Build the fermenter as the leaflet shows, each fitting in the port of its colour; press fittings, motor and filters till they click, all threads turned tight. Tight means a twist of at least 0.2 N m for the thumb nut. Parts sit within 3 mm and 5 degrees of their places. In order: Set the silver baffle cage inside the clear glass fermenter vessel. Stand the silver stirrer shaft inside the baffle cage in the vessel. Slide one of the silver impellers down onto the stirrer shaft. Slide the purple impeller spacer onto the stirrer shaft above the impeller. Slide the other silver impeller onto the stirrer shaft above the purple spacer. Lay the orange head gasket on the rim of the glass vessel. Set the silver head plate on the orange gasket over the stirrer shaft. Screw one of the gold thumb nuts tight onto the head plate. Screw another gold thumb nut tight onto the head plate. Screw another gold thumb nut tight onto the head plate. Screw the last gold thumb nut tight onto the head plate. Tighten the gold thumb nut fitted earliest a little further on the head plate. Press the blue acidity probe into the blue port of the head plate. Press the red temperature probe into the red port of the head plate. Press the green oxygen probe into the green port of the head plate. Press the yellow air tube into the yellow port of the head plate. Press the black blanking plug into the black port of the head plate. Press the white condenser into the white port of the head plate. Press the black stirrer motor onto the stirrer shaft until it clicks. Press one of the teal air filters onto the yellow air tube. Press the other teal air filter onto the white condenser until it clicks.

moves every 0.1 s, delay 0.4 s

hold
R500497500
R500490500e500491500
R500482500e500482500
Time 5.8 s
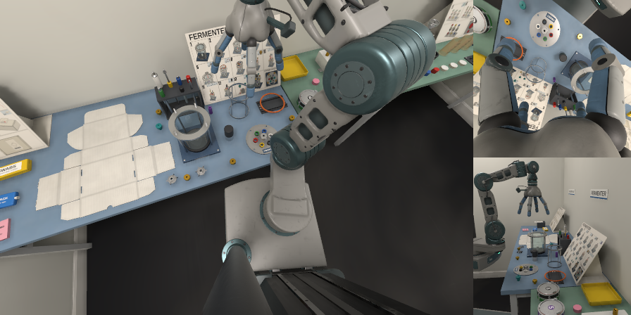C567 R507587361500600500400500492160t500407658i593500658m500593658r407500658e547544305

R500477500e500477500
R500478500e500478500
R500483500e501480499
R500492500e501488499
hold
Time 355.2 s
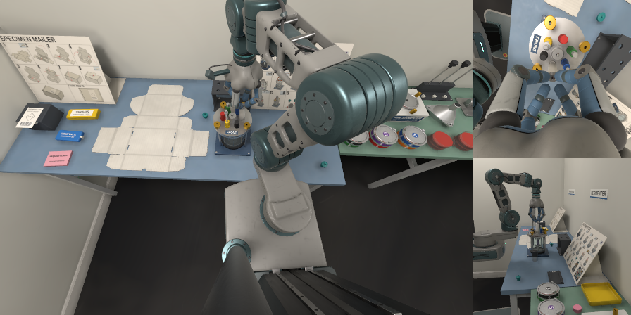C567 R504618358500600500545500589019t500482655i520500655m500519656r482500656e535546293

R505486499t500488501i512500501m500512501r488500501
R512475497500498500500r489500500
R529481493500489500500t500494500
R545496490500479500500
R550516489500469500500
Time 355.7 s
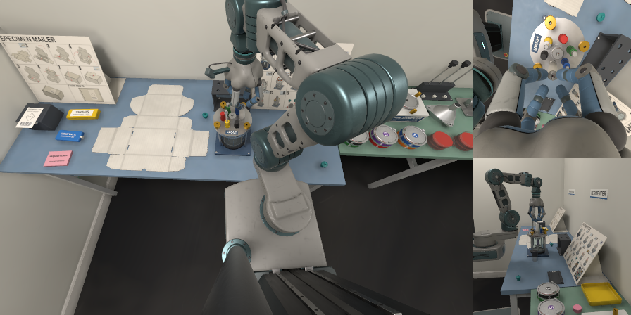C567 R504617358500600500545500589033t500474657i525500657m500526657r475500658e536546293

R545532489500463500500
R532545492500462499500
R521551495500465499500
R510543497500472499500
R504531499500479500500e512495512
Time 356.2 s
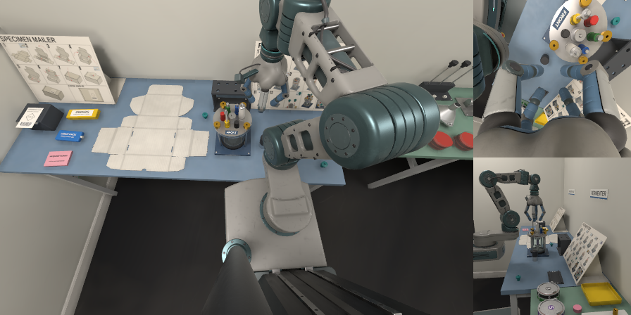C567 R523615354499600501511499599050t500466658i534500658m500534658r465500657e544549286

R501524500500482500500e524491520
R501523500500482500500e528490525
R501525500500485500500e522489527
R499531500500492500500e512490530
R499534500e504492530
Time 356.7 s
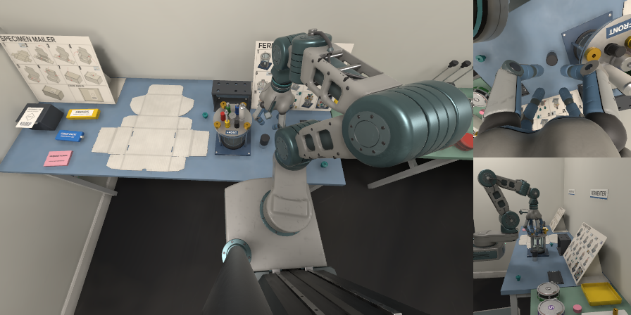C567 R531636352500600500459500591050t500465658i534500658m500534658r465500657e553549286

R500531500e498496525
R500522499e497498516
Re498499507
R500502500
hold
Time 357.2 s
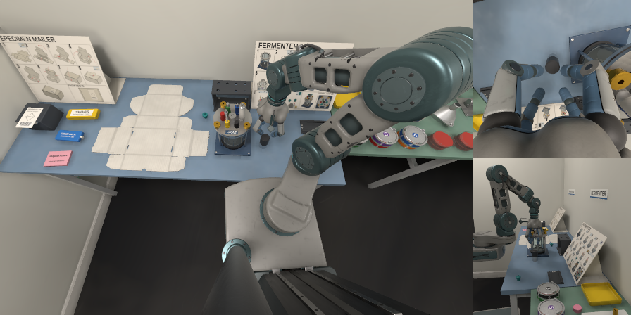C567 R531652352501600500444501583050t500465658i534500658m500534658r465500657e561544302

hold
R500514499
R500527499
R499531500
R500525500
R501514499
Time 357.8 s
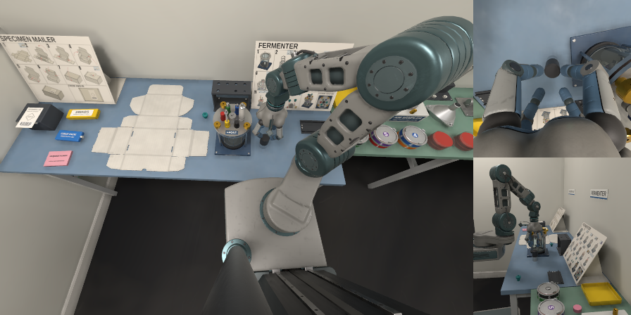C567 R531656352500600500445500583050t500465658i534500658m500534658r465500657e560543306

Re503503502
hold
hold
hold
hold
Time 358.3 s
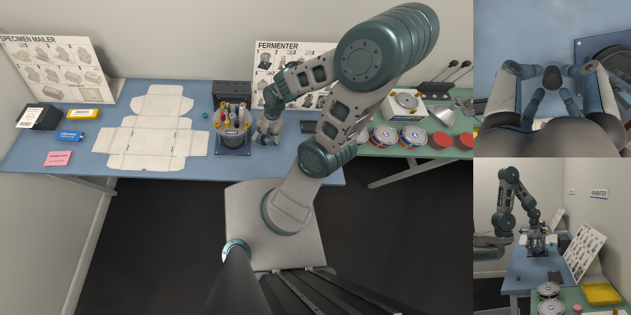C567 R531669351500600500445500583050t500465658i534500658m500534658r465500657e554545317

R500500500
Rt500512500i488500500m500488500r512500500
hold
Rt500511500i489500500m500489500r512500500
Rt500503498i495500497m500494497r504500498
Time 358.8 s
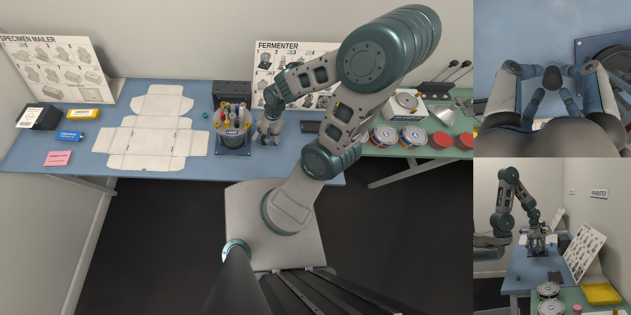C567 R531668351500600500445500583050t500465658i534500658m500534658r465500657e555545317

Rt500507495i488500493m500487493r511500494
Rt500512493i481500490m500481489r517500490
R500492500t500508496i487500494m500487494r511500494
R500476500i488500495
R500460500t500507497e527496469
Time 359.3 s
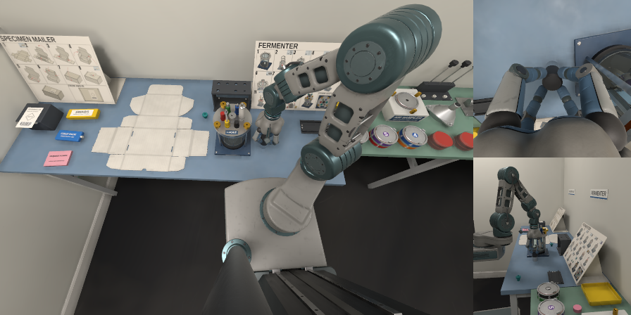C567 R531668351500600500445500583036t500473659i528500659m500528659r473500659e555545317

R500447500i487500494m500487494r512500495e531497465
R501441499t500509496i485500493m500485493r513500494
R499439500t500510495i483500492m500483492r515500493
R498439501500500500500t500511495m500482492r516500493
R499438500
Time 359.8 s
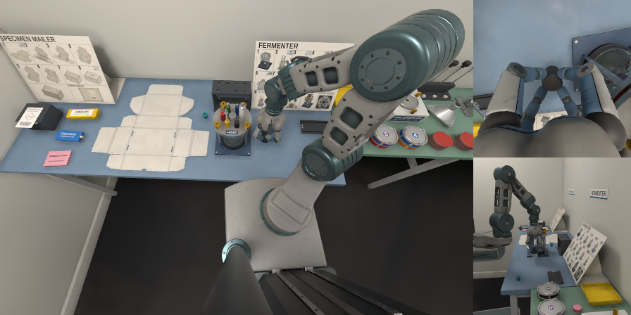C567 R531660351500600500445500583035t500473657i527500657m500527657r473500657e561544309

R496439501i483500492
R489441502
R480445504
R469450507
R457459509
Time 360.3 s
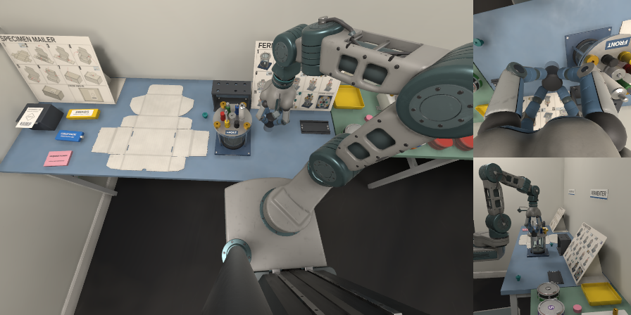C567 R531628351500600501445499583034t500474656i527500657m500527657r473500656e572543295

R449470511500501500500
R446486511
R448504510
R458520508
R475531505
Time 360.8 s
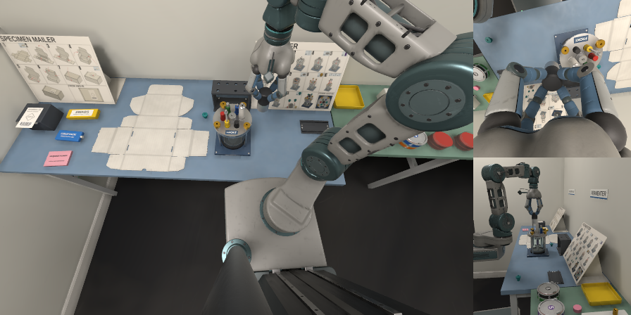C567 R519600353500600500445500583034t500474656i527500657m500527657r473500656e567543300

R489533502
R497529500
R500520500
R501509500
hold
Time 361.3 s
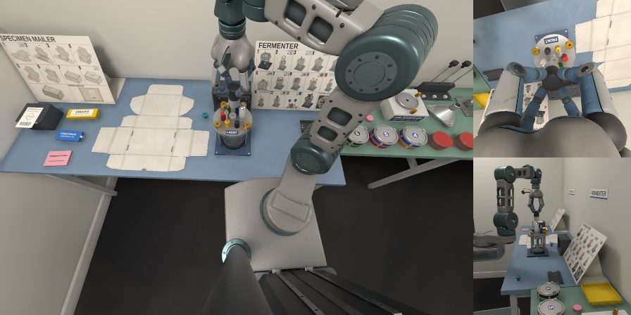C567 R496604358500600500446500584034t500474656i527500657m500527657r473500656e552543312

hold
R499509501
R499519501
R499520501
R500515500t500510497
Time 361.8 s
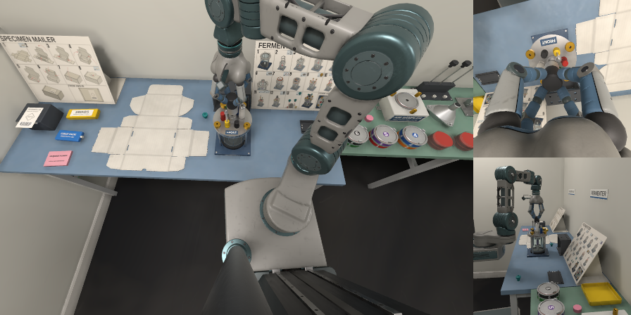C567 R495613358500600501445499584034t500474656i527500657m500527657r473500656e551544313

hold
R501502500
hold
hold
hold
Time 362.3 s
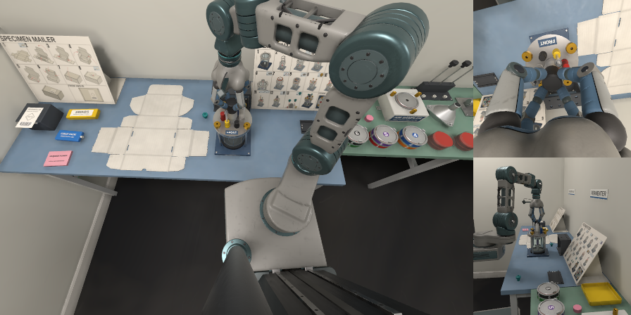C567 R495621358500600501445499584034t500474656i527500657m500527657r473500656e550544313

R500506500t500518491i471500484m500470484r527500486
R500512500t500528484i458500471m500457470r541500473
R500512500t500530482i456500468m500455467r543500470
R500508500
R500508500i456500468
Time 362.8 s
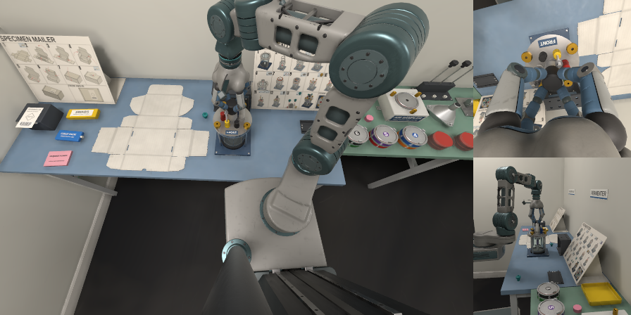C567 R495621358500600500445500584034t500474657i527500657m500527657r473500656e550544314

R500511500
R500514500t500529482m500456468r543500469
R500516500
hold
R500515500
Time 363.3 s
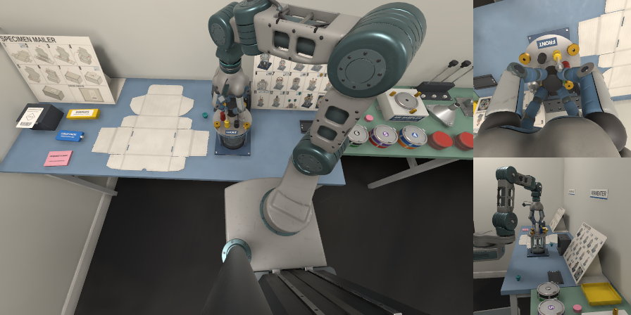C567 R494625359499600501445499584032t500475656i526500656m500526657r474500656e549544314

R500508500
R500502500
R500500500
hold
hold
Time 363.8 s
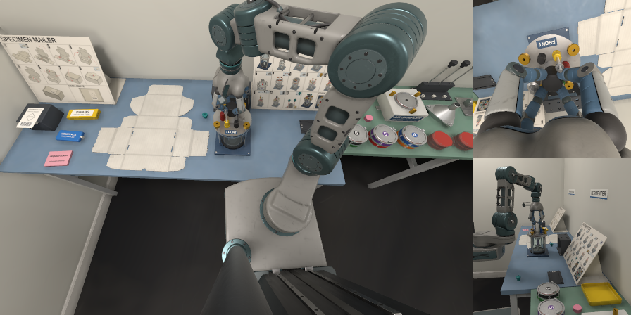C567 R494625359499600502446498584032t500475655i526500656m500526656r474500656e549544315

R500501500t500523488i465500478m500465478r534500479
Rt500508497i487500495m500487495r513500495
Rt500499500i501500500m500501500r499500500
Rt500498500i502500500m500502500r498500500
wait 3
R500500500i499500500m500499500
R500497500t500501499r501500499
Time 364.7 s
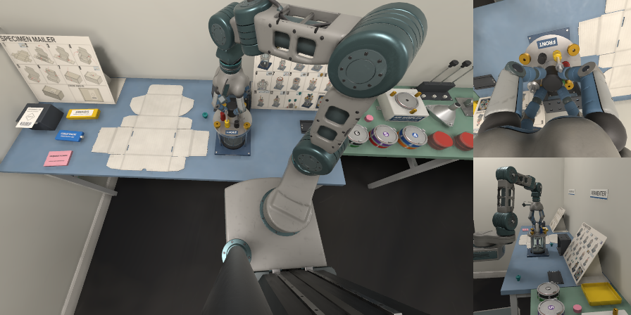C567 R495625358499600501445499584038t500472656i528500657m500529657r472500656e550544314

R500484500
R498471502i499500499m500499499r502500499
R489466511t500501500i500500499m500501499r501500500
R477473522499501500500t500498501i502500500m500502500r498500501
R466494532499504499500t500497502i503500501m500503501r497500502e465509529
R461515537500508499500t500497502i503500501e458514534
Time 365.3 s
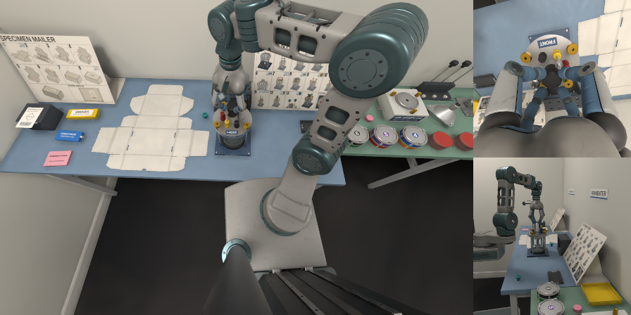C567 R495621358500600501445499584037t500472655i528500657m500528657r472500656e550544314

R461528538500513500500t500498501r498500501
R460532537501515500500
R462536536501516500500r499500500
R465540533501516501500
R470547529501515501500m500501500
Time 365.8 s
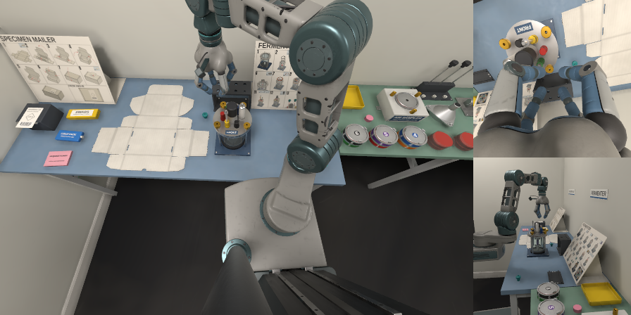C567 R480616372500600499452501588042t500469657i530500657m500531657r470500657e537547324

R476553523501514500500
R484556515501515500500
R490557509501515501500
R496552505501510501500e491520511
R499545502e495518508
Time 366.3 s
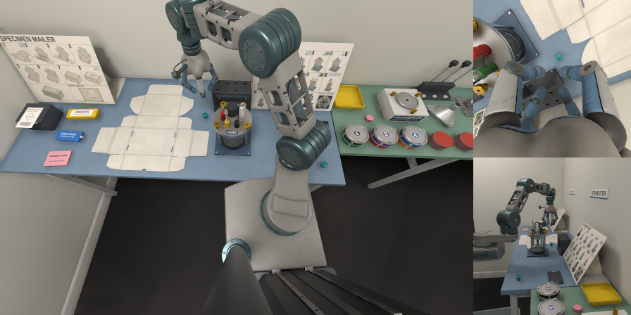C567 R462637389501600499478501598043t500469657i531500657m500531657r469500657e516558340

R501536500
R501527499
R500515500
hold
hold
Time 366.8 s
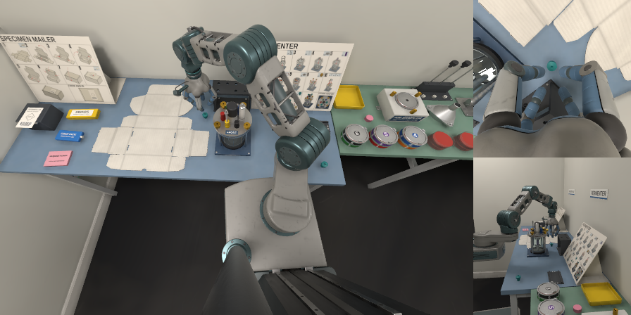C567 R458663392501600499495501600044t500469657i531500657m500532657r469500657e507569347

hold
R501514499
R501528497
R500531498
R500525499
R500514500
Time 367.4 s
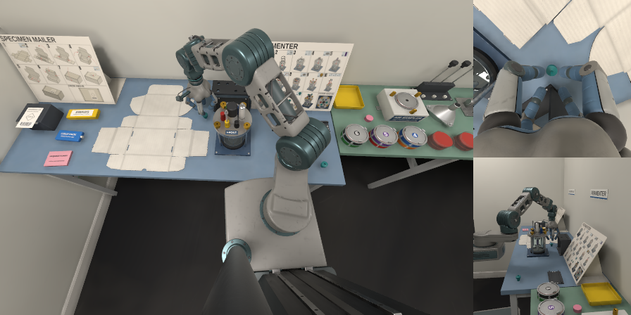C567 R458669392500600500495500600044t500469657i531500657m500532657r469500657e506572349

hold
R500500500
hold
Rt500505500i495500500m500495500r506500500
Rt500511500i489500500m500488500r512500500
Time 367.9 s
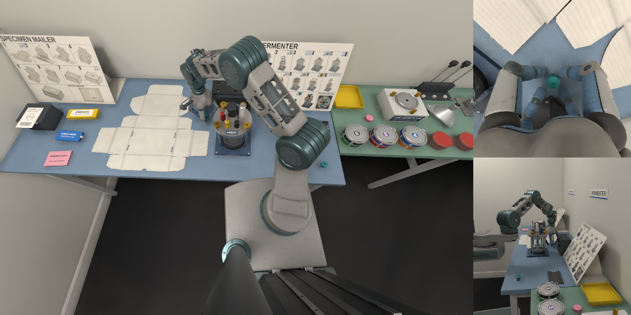C567 R458681391500600500495500600044t500469657i531500657m500532657r469500657e503577351

Rt500511500i489500500r512500500
Rt500511500i489500500m500488500r512500500
Rt500501499i498500499m500498499r503500499
Rt500503497i494500496m500493496r506500496
Rt500506496i489500494m500489493r511500493
hold
